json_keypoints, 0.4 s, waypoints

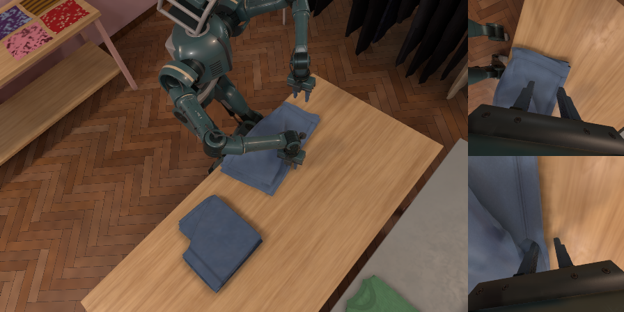R 550 -219 820, 2 -1 -100, 100 5 2, 32. L 480 43 960, 7 -1 -100, 100 -6 7, 45. Base. Camera 790 -848 2135, -33 37 -87, 87 47 -12
{"right": {"points": [548.0, -218.3, 939.8, 524.2, -220.4, 819.4, 575.7, -217.6, 820.2]}, "left": {"points": [472.0, 44.9, 1079.4, 512.5, 41.2, 961.9, 447.8, 45.0, 957.5]}, "base": [0.0, 0.0, 0.000]}

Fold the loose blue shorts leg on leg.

{"right": {"points": [552.1, -218.2, 939.8, 535.1, -219.9, 819.5, 573.7, -217.8, 820.2]}, "left": {"points": [471.4, 44.9, 1079.6, 511.9, 41.1, 962.1, 447.2, 44.9, 957.7]}, "base": [0.7, 0.0, 0.000]}
